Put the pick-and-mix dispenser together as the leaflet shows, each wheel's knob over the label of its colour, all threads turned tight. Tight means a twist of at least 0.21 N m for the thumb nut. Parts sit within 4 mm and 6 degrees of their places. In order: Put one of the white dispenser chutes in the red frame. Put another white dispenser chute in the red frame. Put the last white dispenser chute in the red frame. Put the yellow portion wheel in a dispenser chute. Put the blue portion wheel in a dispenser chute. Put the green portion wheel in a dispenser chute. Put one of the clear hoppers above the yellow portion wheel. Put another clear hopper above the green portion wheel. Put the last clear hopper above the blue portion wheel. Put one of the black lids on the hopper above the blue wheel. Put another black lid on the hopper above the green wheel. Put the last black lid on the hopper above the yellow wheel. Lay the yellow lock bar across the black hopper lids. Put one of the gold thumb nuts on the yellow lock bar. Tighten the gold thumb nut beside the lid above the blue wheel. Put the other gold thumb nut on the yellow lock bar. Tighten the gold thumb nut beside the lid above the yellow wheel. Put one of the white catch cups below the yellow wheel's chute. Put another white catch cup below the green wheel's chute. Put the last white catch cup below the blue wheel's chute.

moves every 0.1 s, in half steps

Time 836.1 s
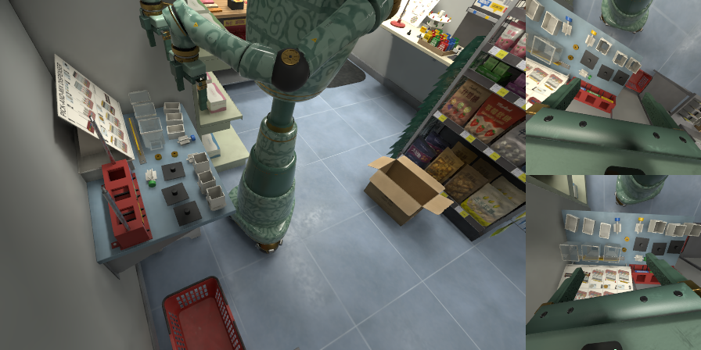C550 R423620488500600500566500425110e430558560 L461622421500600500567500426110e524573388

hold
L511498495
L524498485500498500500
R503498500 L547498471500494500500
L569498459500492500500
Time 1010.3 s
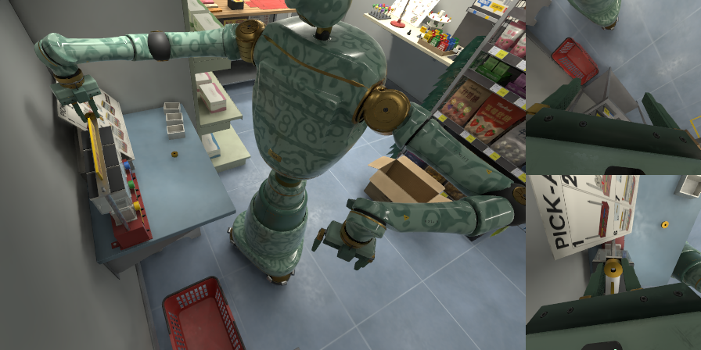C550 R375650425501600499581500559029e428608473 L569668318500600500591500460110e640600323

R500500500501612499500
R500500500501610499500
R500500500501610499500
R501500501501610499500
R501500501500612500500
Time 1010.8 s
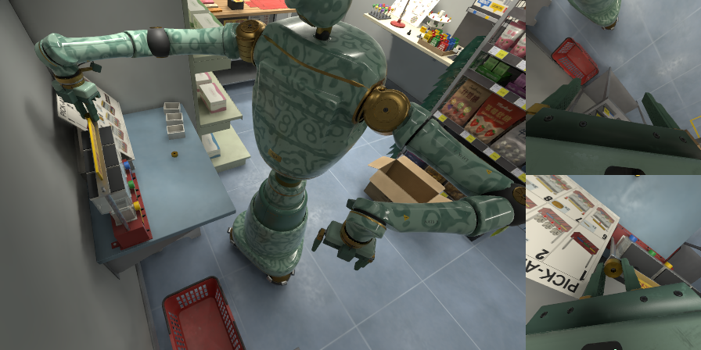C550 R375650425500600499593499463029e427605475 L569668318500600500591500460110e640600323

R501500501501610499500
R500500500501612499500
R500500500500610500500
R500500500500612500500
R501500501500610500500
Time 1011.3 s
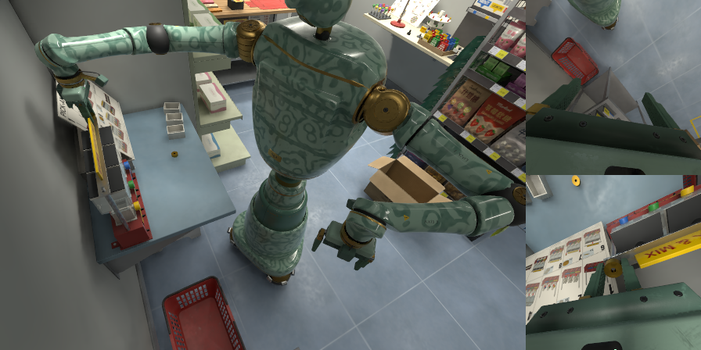C550 R375650425500600500517500402029e427602475 L569668318500600500591500460110e640600323

R501500501500610500500
R501500501500610500500
R501500501501612499500
R501500501501610499500
R500500503500610500500
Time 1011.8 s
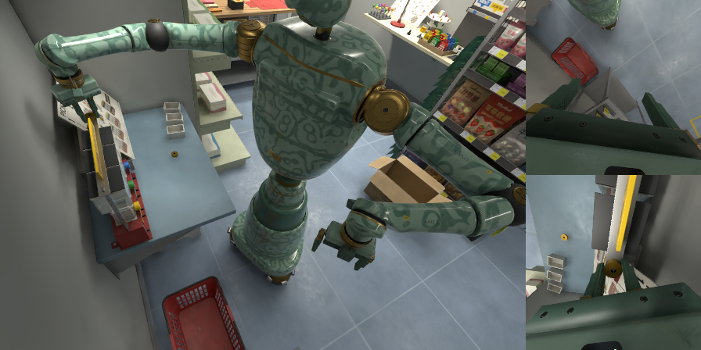C550 R375650425501600500426500432029e427600475 L569668318500600500591500460110e640600323

R500500503500604500500
R500500503500566500500
hold
R500500503500504500500
hold
R500500503500500500510
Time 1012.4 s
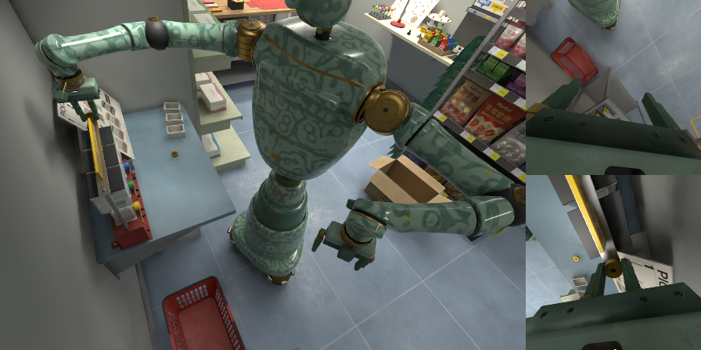C550 R375650425501600500406500466029e427599476 L569668318500600500591500460110e640600323

hold
hold
R500498500
R501498499500492500500
R501498499500456500500
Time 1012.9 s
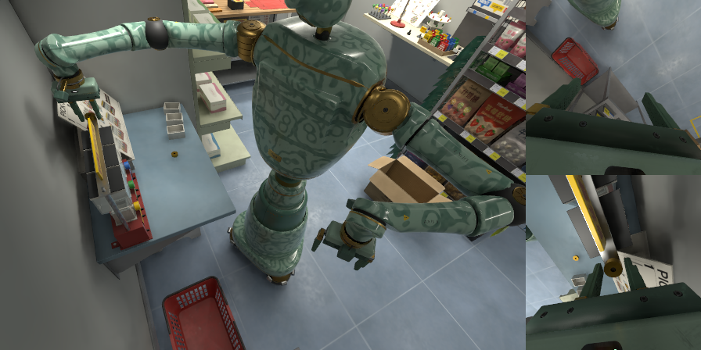C550 R375650426501600500407501464039e427599476 L569668318500600500591500460110e640600323

R500498500500414500500
R500500500500392500500
R501500501499388499500
R501500501499390499500
R500500500499390501500
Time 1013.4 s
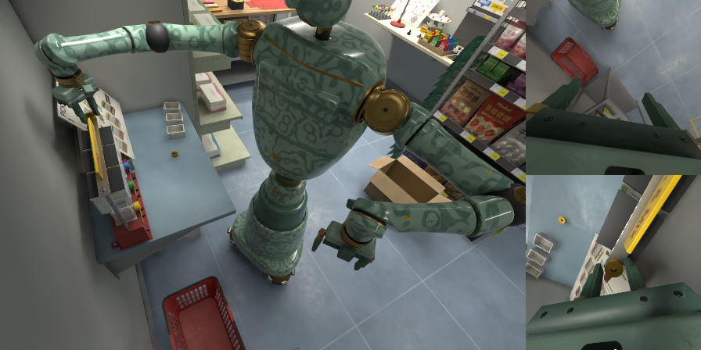C550 R375650426501600500470500405039e427601475 L569668318500600500591500460110e640600323

R500498500499390501500
R500498500500390500500
R500500500500388500500
R500500500500388500500e503504500
R501500501500388500500
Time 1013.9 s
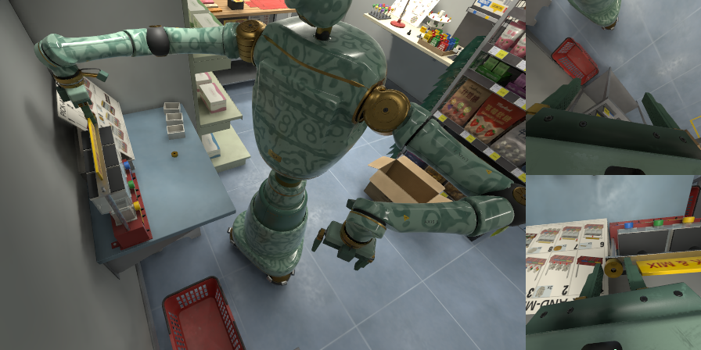C550 R375650425501600500564499423039e427604475 L569668318500600500591500460110e640600323

R501498501499388501500
R500500500499388501500
R500500500500390500500
R500498500500390500500
R500498500500390500500
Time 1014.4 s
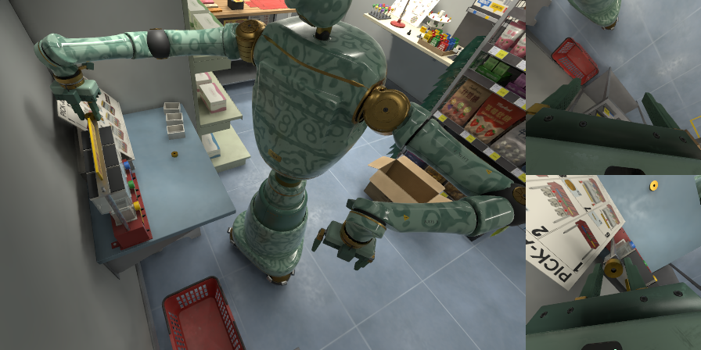C550 R375650426501600500599499514039e428606474 L569668318500600500591500460110e640600323

R501500501499390501500
R501500501499390501500
R501500501499388501500
R500498500500390500500
R500500500500388500500
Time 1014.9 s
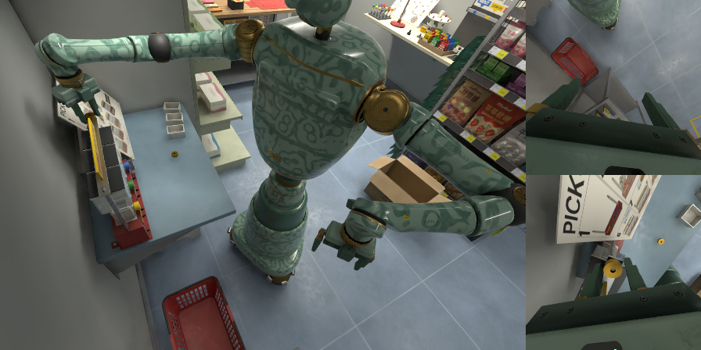C550 R375650426501600500541500591039e428609473 L569668318500600500591500460110e640600323

R501498499499390501500
R500500500499390501500
R500500500499388501500
R500500500500390500500
R500498500500388500500
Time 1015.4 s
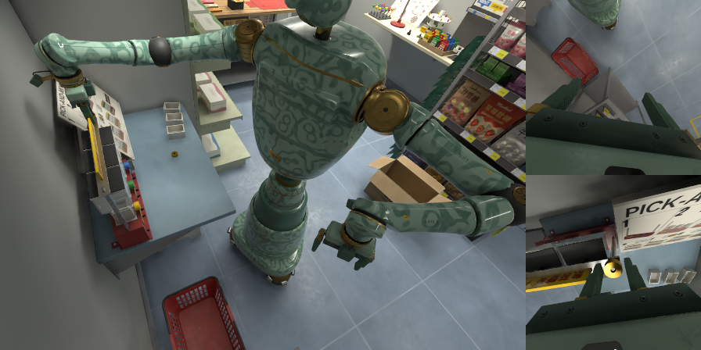C550 R375650426501600500445501583039e429612471 L569668318500600500591500460110e640600323

R501498501499388501500
R501500501499398501500
R501500501500434500500
R500498500500474500500
hold
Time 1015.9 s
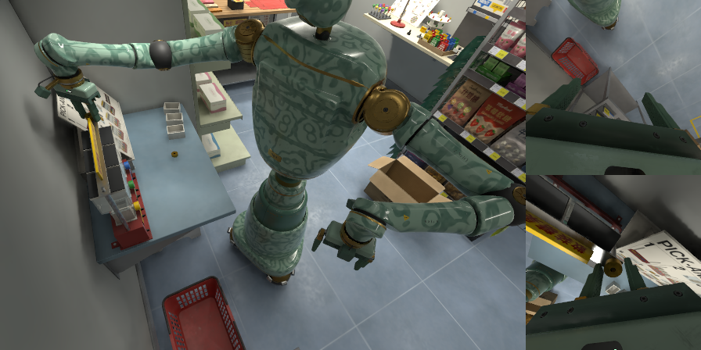C550 R375650426501600500404501528039e429614470 L569668318500600500591500460110e640600323

R500500500500500500482
hold
hold
hold
R500500500500508500500
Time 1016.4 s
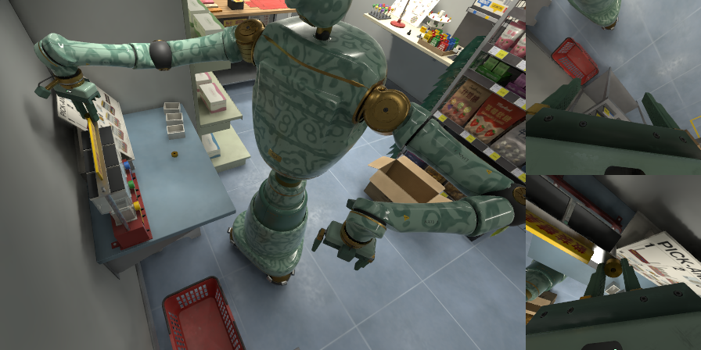C550 R375650426501600500404501528029e429614470 L569668318500600500591500460110e640600323

R500500500500546500500
R500500500500586500500
R500500500500606500500
R500500500500610500500
R500500500501610499500
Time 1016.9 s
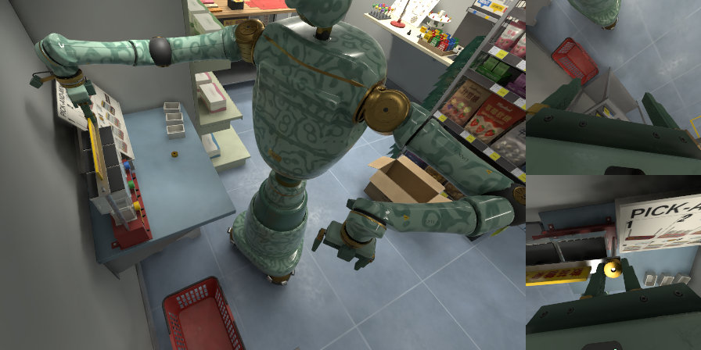C550 R375650426501600499454501589029e429612472 L569668318500600500591500460110e640600323

R500500500501610499500
R500500500501612499500
R500500500500610500500
R500500500500612500500
R500500500501610499500
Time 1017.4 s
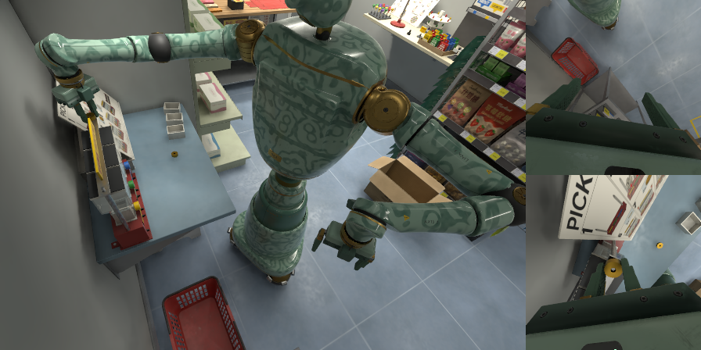C550 R375650426500600499552500586029e428609473 L569668318500600500591500460110e640600323

R500500500501610499500
R500500500501610499500
R501500501501612499500
R501500501501610499500
R501500501501612499500
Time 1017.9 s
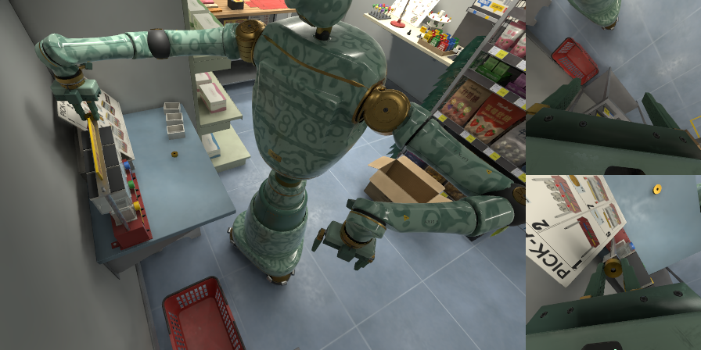C550 R375650426500600499600500503029e428606474 L569668318500600500591500460110e640600323

R500500500501610499500
R500500500501612499500
R500500500501610499500
R500500500500612500500
R501500501500610500500
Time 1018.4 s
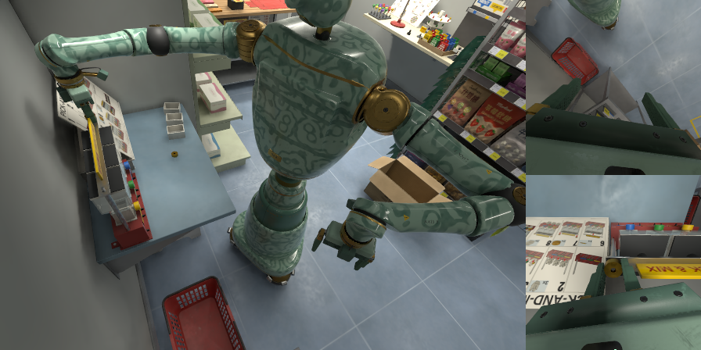C550 R375650426500600500555500417029e427603475 L569668318500600500591500460110e640600323

R501500501500612500500
R501500501500612500500
R501500501500610500500
R500500500501610499500
R501500501501610499500
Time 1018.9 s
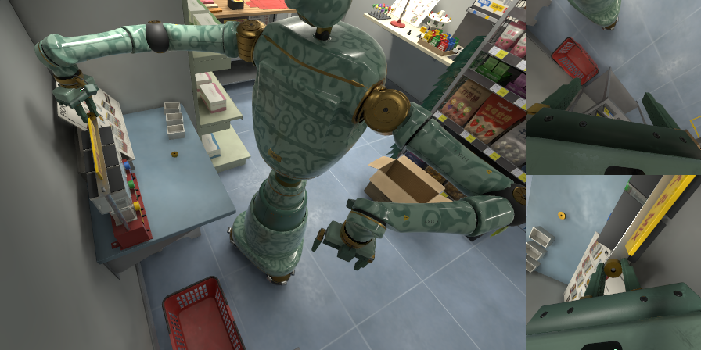C550 R375650425501600500459500409029e427601475 L569668318500600500591500460110e640600323

R501500501500610500500
R501500501500610500500
R501500501500604500500
R501500501501566499500
R501500501501524499500
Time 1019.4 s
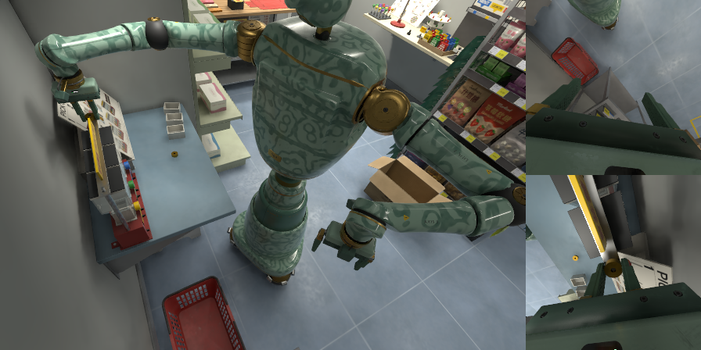C550 R375650425501600499406500465029e427599476 L569668318500600500591500460110e640600323

hold
hold
R500500503500500500510
hold
hold
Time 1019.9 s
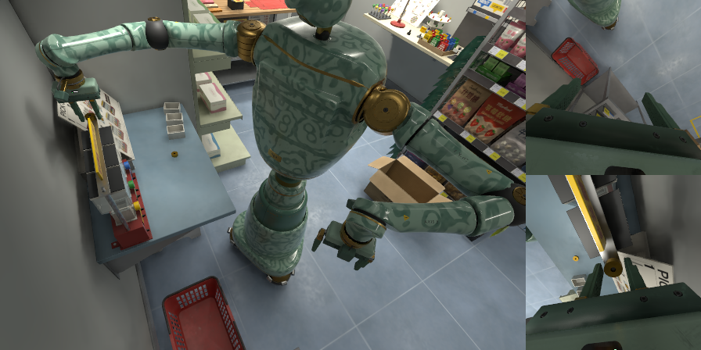C550 R375651426501600499406500466039e427599476 L569668318500600500591500460110e640600323

hold
R501498499500494500500
R501498499500456500500
R500500500500414500500
R500500500500394500500
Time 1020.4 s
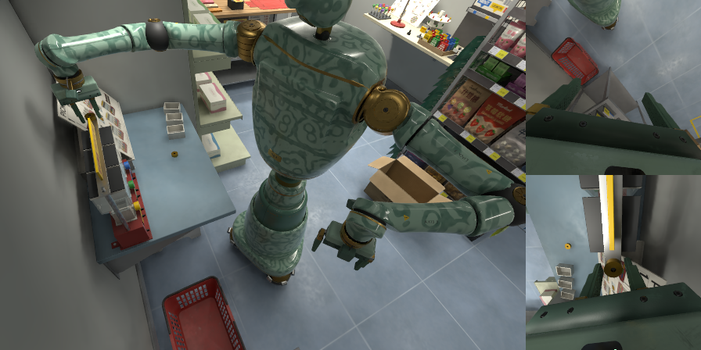C550 R375651426501600500428500431039e427600476 L569668318500600500591500460110e640600323

R500500500499390501500
R501498501499390501500
R501500501500390500500
R500500500500388500500
R500500500500390500500
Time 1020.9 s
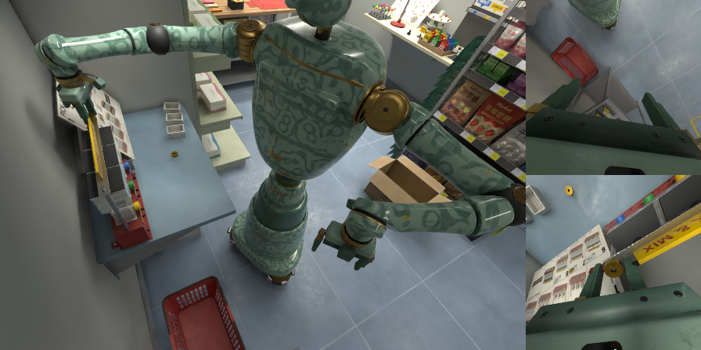C550 R375651426501600499520499402039e427603475 L569668318500600500591500460110e640600323

R500498500499390501500
R501500501499390501500
R501500501499390501500e499500501
R500500500500390500500
R500498500500390500500
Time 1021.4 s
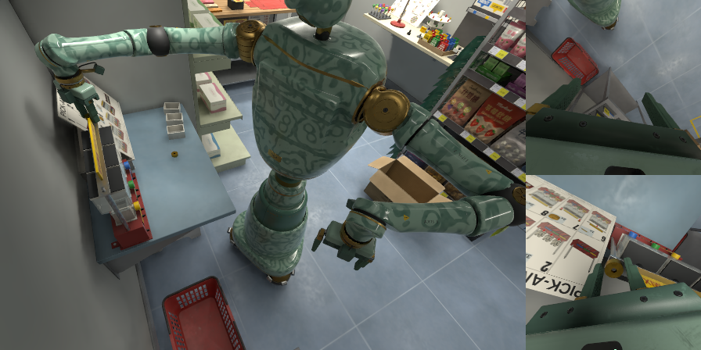C550 R375651425501600499593499465039e427604475 L569668318500600500591500460110e640600323

R501498499499390501500
R501498501499390501500
R501500501499388501500
R500500500500388503500
R500498500500390503500
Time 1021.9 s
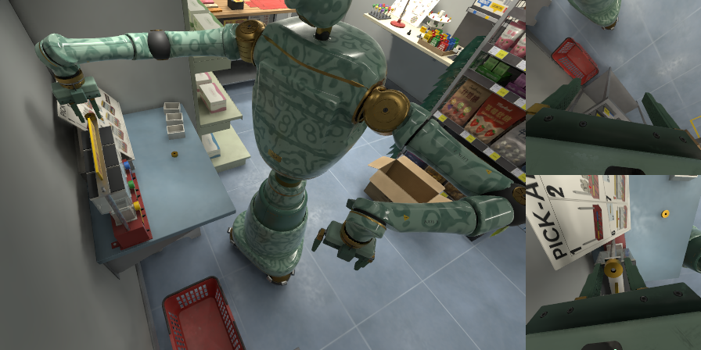C550 R375650426501600499580500560039e428607474 L569668318500600500591500460110e640600323

R500500500500390500500
R500500500500388500500
R500500500499390501500
R501500501499390501500
R501498501499390501500
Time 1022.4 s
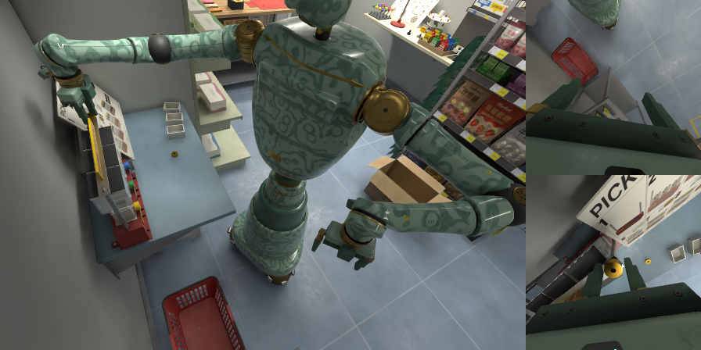C550 R375651426501600499491501600039e428610473 L569668318500600500591500460110e640600323

R501498501500390500500
R500498500500390500500
R500500500499390501500
R500500500499388501500
R500500500499396501500
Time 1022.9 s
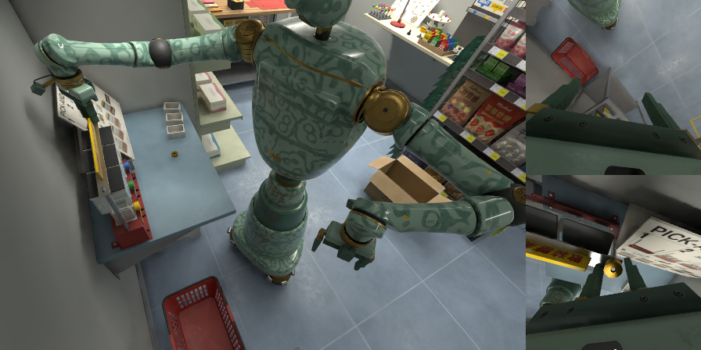C550 R375650425501600499411501546039e429613471 L569668318500600500591500460110e640600323

R500498500500434500500
R501500501
hold
R501500501500500500482
hold
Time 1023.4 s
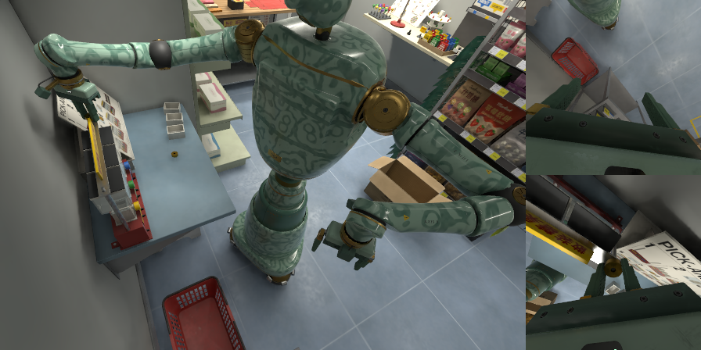C550 R375651426501600500404501527028e429613470 L569668318500600500591500460110e640600323

hold
hold
R500498500500508500500
R500498500500544500500
R500500500500584500500
R500500500500604500500
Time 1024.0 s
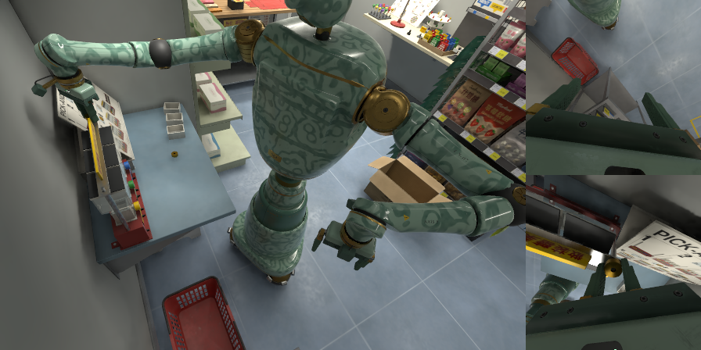C550 R375651426501600499417501555029e429612471 L569668318500600500591500460110e640600323

R500500500500606500500
R500500500501606499500
R500500500501606499500
R500500500501608499500
R500500500501610499500
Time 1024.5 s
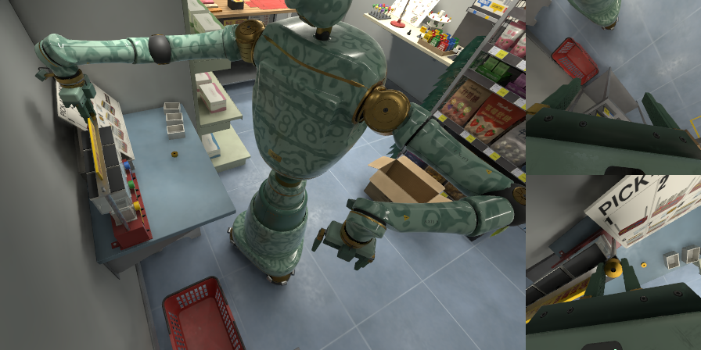C550 R375651426501600499499501600029e428610473 L569668318500600500591500460110e640600323

R500500500501608499500
R500500500501606499500
R500500500501608499500
R500500500501610499500
R500500500501606499500
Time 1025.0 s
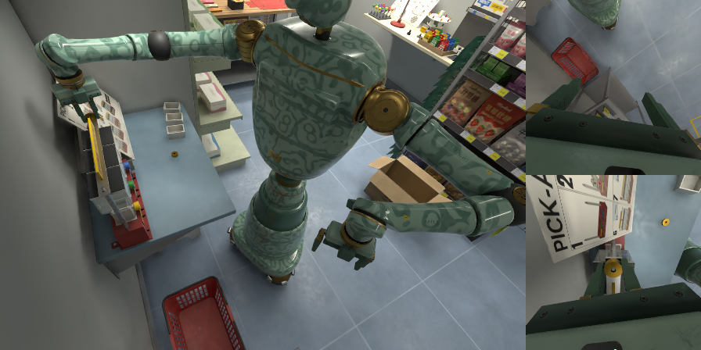C550 R375651425501600499583500556029e428607474 L569668318500600500591500460110e640600323

R500500500501606499500
R501500501501608499500
R501500501501606499500
R501500501501608499500
R501500501501608499500
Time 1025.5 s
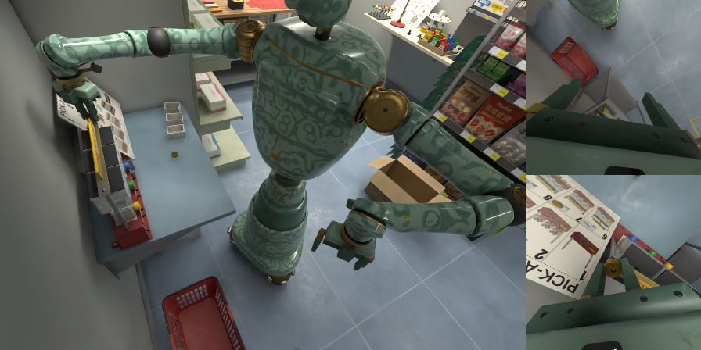C550 R375651425500600499593500463029e427605475 L569668318500600500591500460110e640600323

R501500501500608497500
R501500501500608497500
R501500501500606497500
R501500501501602499500
R501500501500564500500
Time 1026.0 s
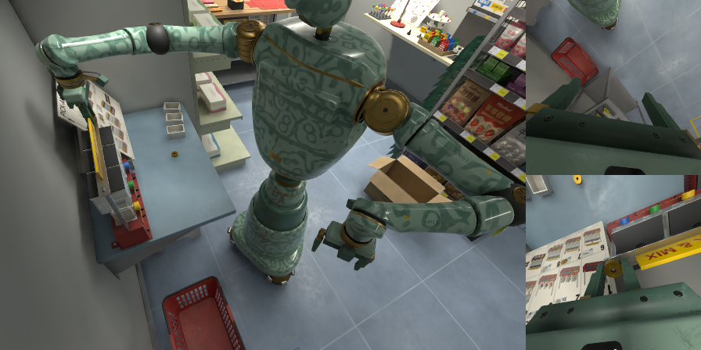C550 R375651425500600500523499403029e427602475 L569668318500600500591500460110e640600323

R501500501500526500500
hold
hold
R501500501500498500510
hold
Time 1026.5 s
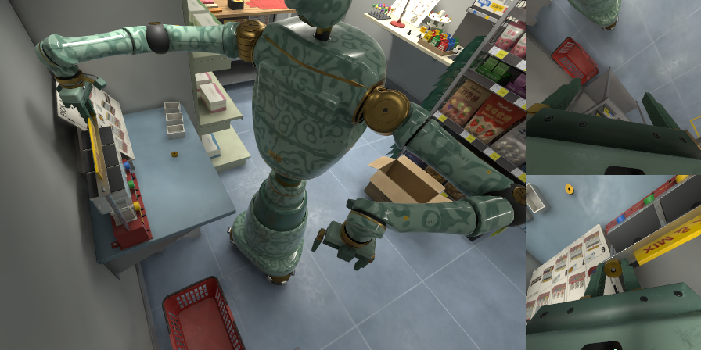C550 R375651426500600500512499401036e427602476 L569668318500600500591500460110e640600323

hold
hold
R500500500500492500500
R500500500500454500500
R500498500500414500500
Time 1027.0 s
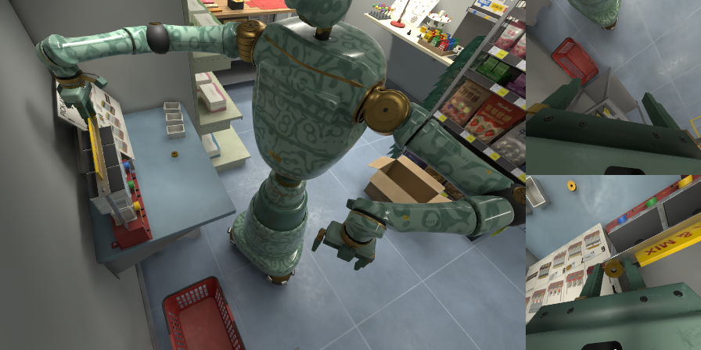C550 R375651426500600500525499403038e427602475 L569668318500600500591500460110e640600323

R500498500500392500500
R500500500500386500500
R500500500500388500500
R500498500499388501500
R501500501499386501500
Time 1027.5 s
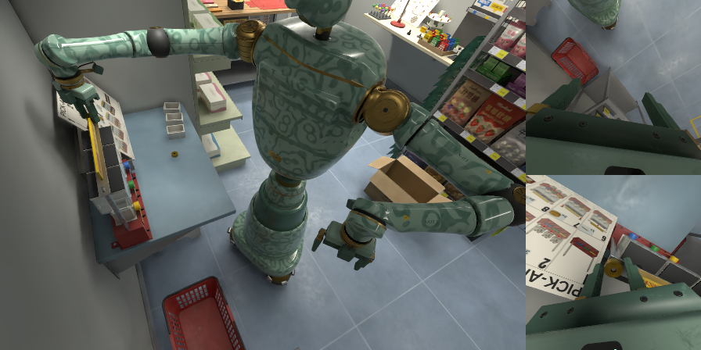C550 R375651425501600499595499469039e427605474 L569668318500600500591500460110e640600323

R501500501499386501500
R500500500501388501500
R500498500501388501500
R500498500500388500500
R500498500500388500500
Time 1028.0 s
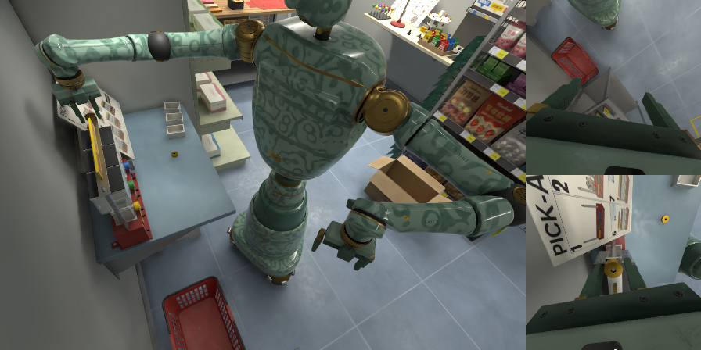C550 R375651425501600500575500566039e428608473 L569668318500600500591500460110e640600323

R501500501499388501500
R501500501499388501500
R500500500500386500500
R500500500500392500500
R500498500500434500500
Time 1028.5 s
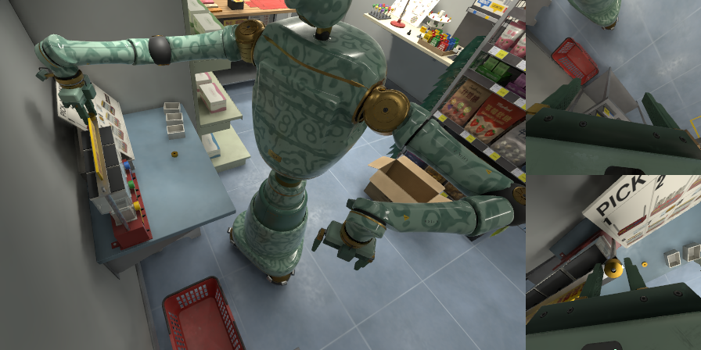C550 R375651426501600500483500599039e428611472 L569668318500600500591500460110e640600323

hold
hold
R501500501499500501482
hold
hold
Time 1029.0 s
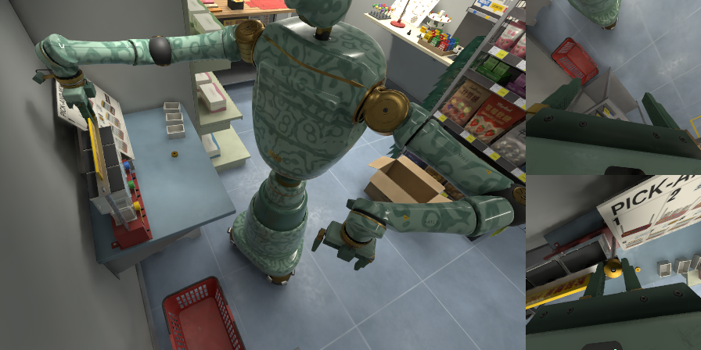C550 R375651426500600499473501596029e428611472 L569668318500600500591500460110e640600323

hold
R500500500500508500500
R500500500501546499500
R500500500501586499500
R500500500500608500500
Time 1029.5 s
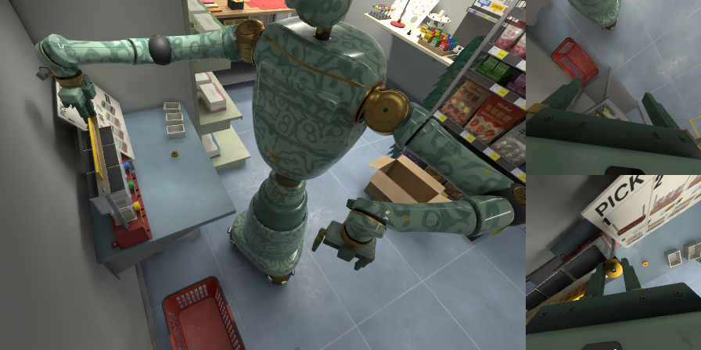C550 R375651426501600500504500600029e428610472 L569668318500600500591500460110e640600323

R501500501500612500500
R501500501500610500500
R501500501500606500500
R500500500500568500500
R500500500500528500500
